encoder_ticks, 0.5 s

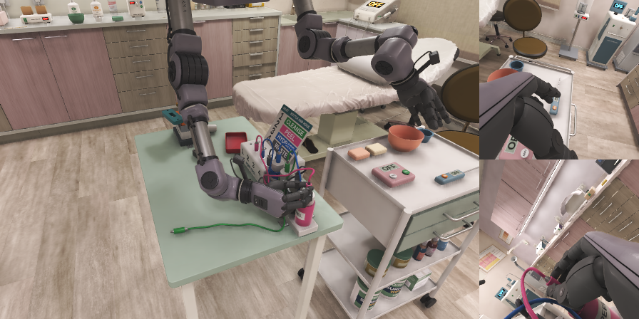R joints 29 14 24 131 -61 -45, 586 -189 142, 29 96 0, 96 -29 5, 7, tips 17 34 124, 21 57 126, 5 56 125, -12 43 56, -28 40 51. L joints 34 -11 74 137 79 -60, 698 176 264, 70 -7 -71, 15 -96 25, 96, tips 15 12 123, 26 -105 124, 5 -106 125, -16 -106 122, -40 -102 103. Torso joints 584. Base. Camera 947 -662 623, -67 49 -57, 59 81 0
2377,2209,2322,3539,1352,1536,7,17,34,124,21,57,126,5,56,125,-12,43,56,-28,40,51,2433,1928,2889,3608,2942,1364,96,15,12,123,26,-105,124,5,-106,125,-16,-106,122,-40,-102,103,584,0,0,2048

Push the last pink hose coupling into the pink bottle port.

2338,2208,2372,3529,1374,1553,0,20,71,106,19,37,116,5,38,115,-12,42,56,-28,40,51,2427,1928,2899,3608,2946,1359,96,15,12,123,26,-105,124,5,-106,125,-16,-106,122,-40,-102,103,583,0,0,2048
